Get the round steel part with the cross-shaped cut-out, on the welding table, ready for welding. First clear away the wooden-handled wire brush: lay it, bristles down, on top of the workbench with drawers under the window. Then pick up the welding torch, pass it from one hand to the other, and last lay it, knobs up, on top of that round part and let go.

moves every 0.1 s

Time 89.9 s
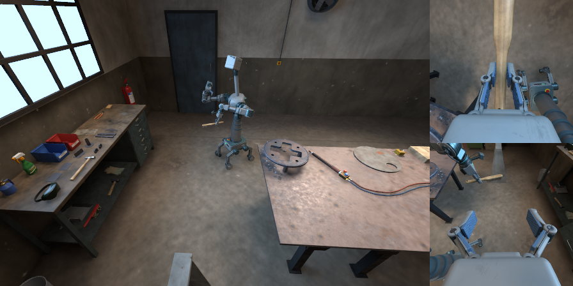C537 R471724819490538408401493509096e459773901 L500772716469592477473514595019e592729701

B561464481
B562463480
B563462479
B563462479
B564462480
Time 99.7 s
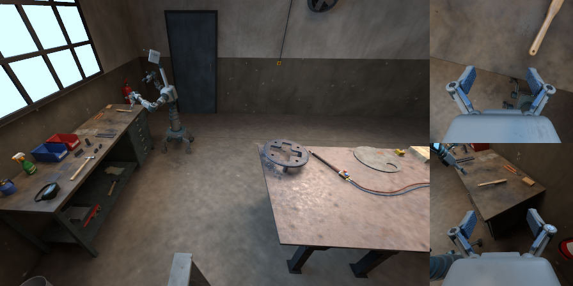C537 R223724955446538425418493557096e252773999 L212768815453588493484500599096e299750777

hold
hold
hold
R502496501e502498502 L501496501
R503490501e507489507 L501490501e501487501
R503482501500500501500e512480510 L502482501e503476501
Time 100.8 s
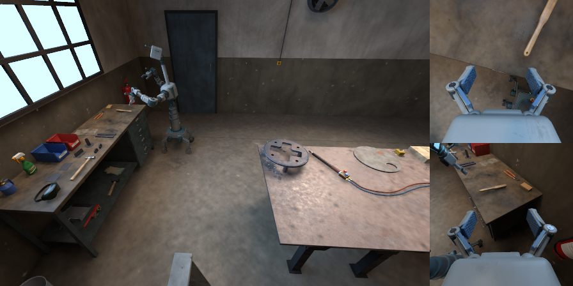C537 R223709955445538425418493556096e259755999 L212753815454588492483500599096e302730778

R501478502e508478503 L501477501e505465503
R501479502e507479503 L502478501e505466503
R501481501e506480503 L501480502e504467503
R500483501e506481503 L500482501e504467503
R500485501e507483503 L500484501e504467503
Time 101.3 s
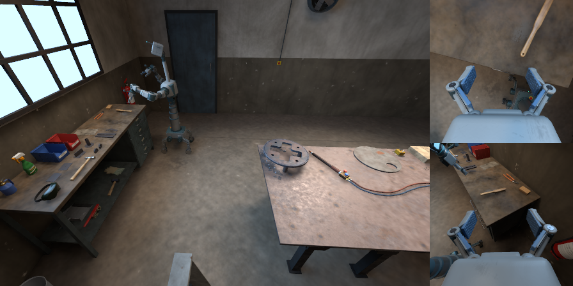C537 R223699955445538425418493557096e263743999 L212743815454588492483500599096e304712779

R500490501e508487504 L501489501e504470503
R501497502500500499500e505494504 L502496501e504481502
Le501493502
R500499501
hold
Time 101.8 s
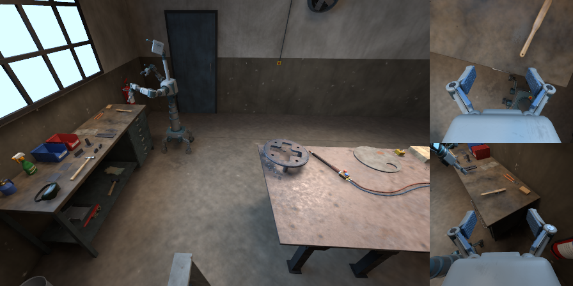C537 R222697955446539425418494557096e265739999 L212741815454588492483500599096e306704780

hold
hold
B498502501
B495505503
B491508505
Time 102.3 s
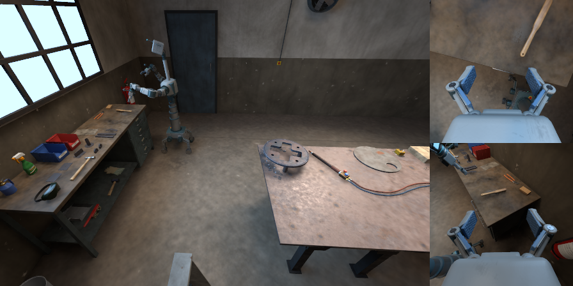C537 R223697954446539425417494556096e266739999 L213741814454588491483500598096e308704779

B488510507
B486513508
B483515510
B480517512
B477520513
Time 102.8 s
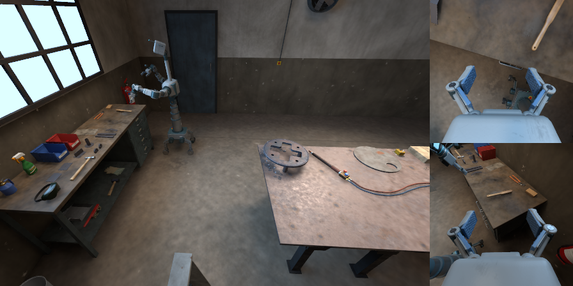C537 R230697943449539423416494553096e270739999 L225741802454588490479500598096e321705771

B475522515
B472524516
B469527518
B466529519
B464531521
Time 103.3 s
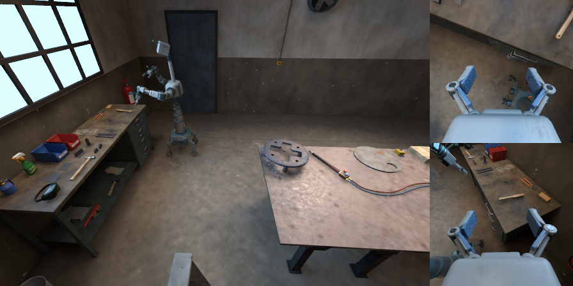C537 R244697923454539420412494548096e278739999 L248740782455588487473500596096e346705756

B462533522
B460535523
B457536525
B455538526
B453539527
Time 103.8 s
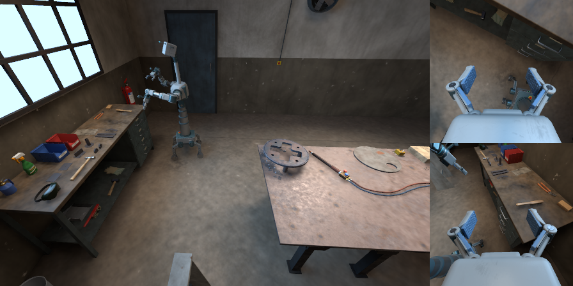C537 R266697895461539416408494540096e292739987 L283741755456588483464500593096e383705739

B452541528
B450542529
B449544529
B447545530
B446545531
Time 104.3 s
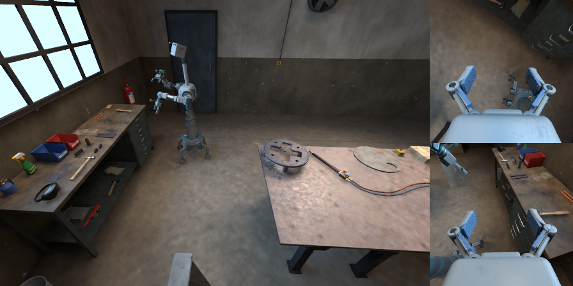C537 R297697865471539413405494529096e312739959 L329741728458588478454500589096e429705722

B445546532
B444547532
B443548532
B443548533
B443548533
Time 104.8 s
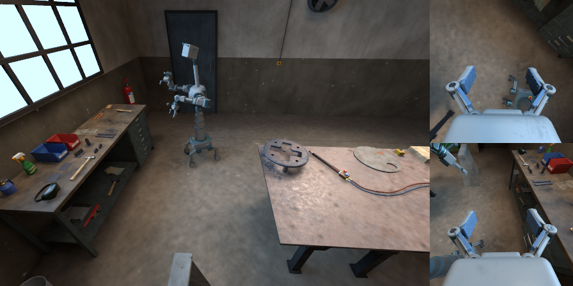C537 R334697835482539410402494517096e338739931 L383741703461588474444500583096e483705710

B442549533
B442549534
B442549534
B442548533
B442548533
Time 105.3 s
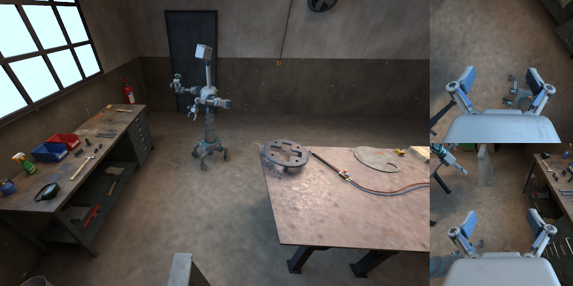C537 R377697809493539408400493505096e368739905 L441741684465588469434500575096e540705705

B443548533
B444547532
B445546531
B446546531
B447545531
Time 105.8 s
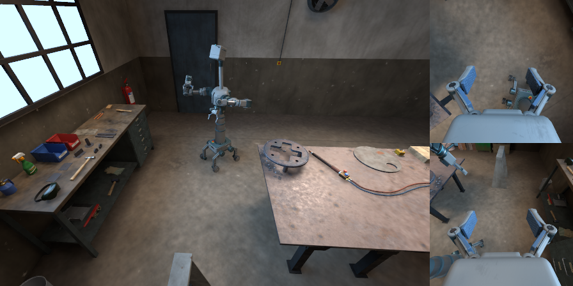C537 R420697790504539408400494492096e399739884 L499741674469588465425500566096e595704706

B448544530
B450542529
B452541528
B453540527
B455538526
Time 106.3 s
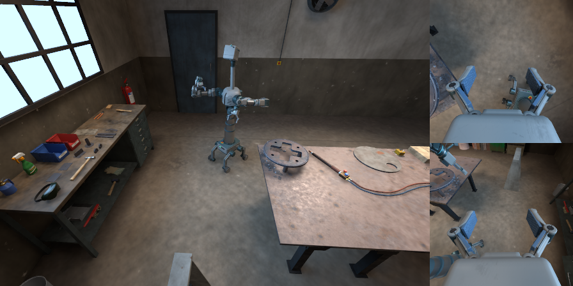C537 R460697777514539409402493482096e430739869 L552741671473588462418500558096e643704713

B457536524
B459535523
B461534522
B464531521
B466529520
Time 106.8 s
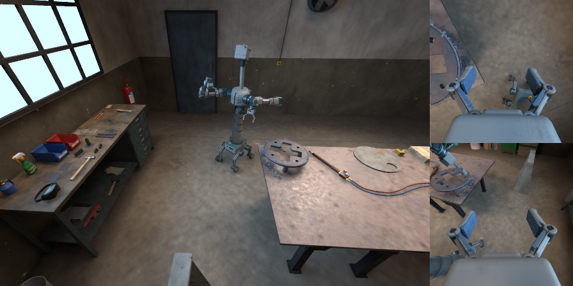C537 R494697771522539411404493473096e455739859 L595741673476588459414500550096e682704723

B469527519
B471525517
B474522515
B477520513
B480518512
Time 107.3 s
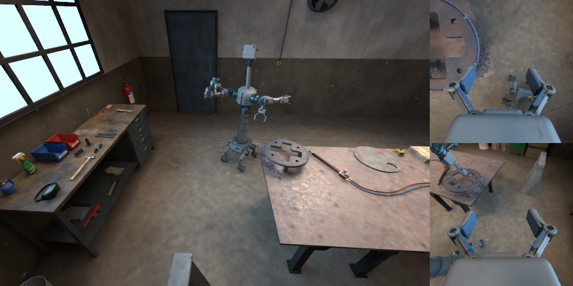C537 R518696768528539412406493467096e474739853 L624741676479588458411500545096e708704731

B482516511
B485513509
B488510507
B491508505
B494505503
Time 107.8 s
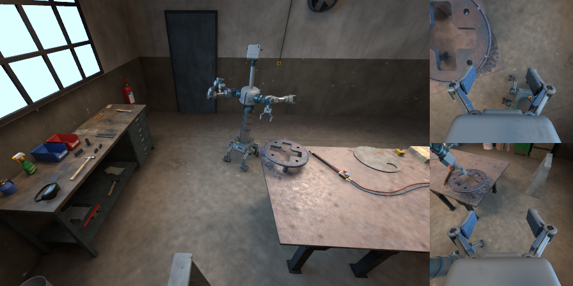C537 R530697767531539413407493464096e483739851 L639741679480588457409500542096e721704736

B497502501
B500502501
B501507503
B502513505
B502519508
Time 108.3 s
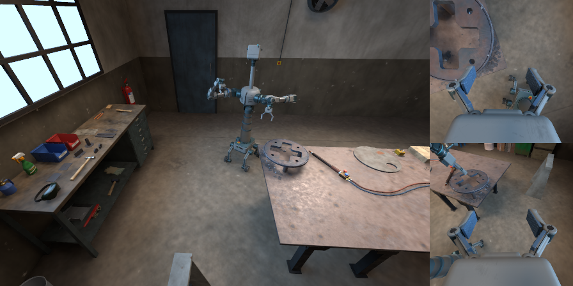C537 R532697765532538413407494463096e486739848 L642740678481588457409501541096e725704736

B503526510
B503532513
B504538515
B505542517
B505547519
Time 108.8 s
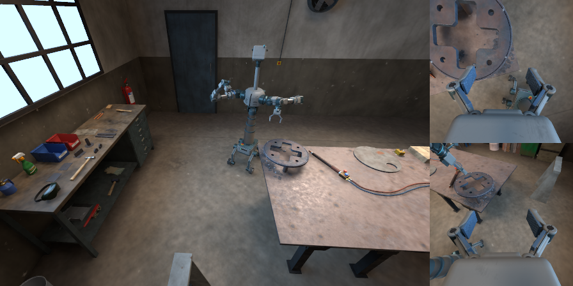C537 R550697748536539415409494458096e499739827 L665740667483588456407500536096e744705729

B505552522
B505556524
B506560525
B506564526
B506567527
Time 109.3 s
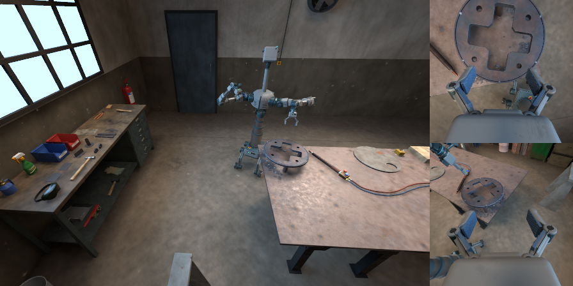C537 R582697721544539419413494450096e524739796 L703740651487588455404500528096e777705720

B506569528
B507571529
B507572530
B507572530
B507572530
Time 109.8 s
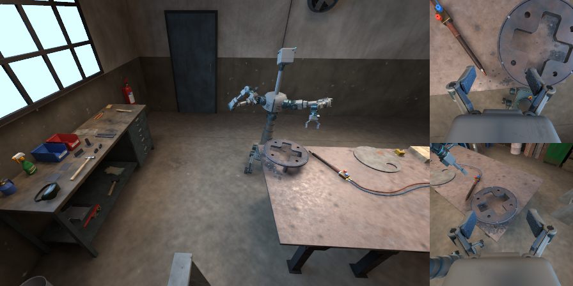C537 R624697692552539424419494441096e558739761 L753741636492588454401500517096e818705713

B506572530
B506571529
B507569528
B507567527
B506564526
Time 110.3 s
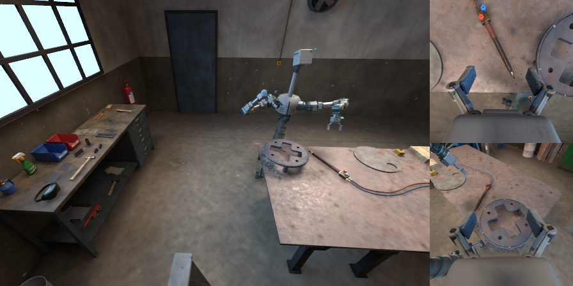C537 R670697669560539430426493433096e595739730 L804741626497588453400500506096e859705710

B505561525
B505557524
B505553522
B505548520
B504543518
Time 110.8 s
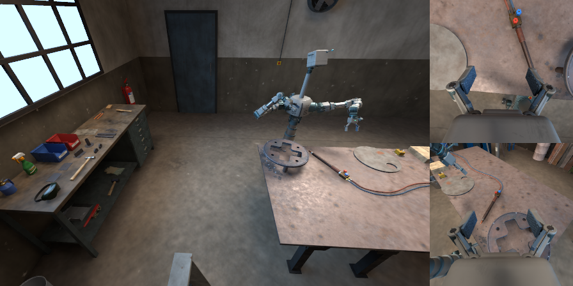C537 R707697654566539436432493427096e627739709 L844741623501588453400500497096e892704712

B504537516
B504532513
B503526510
B502520508
B501513506
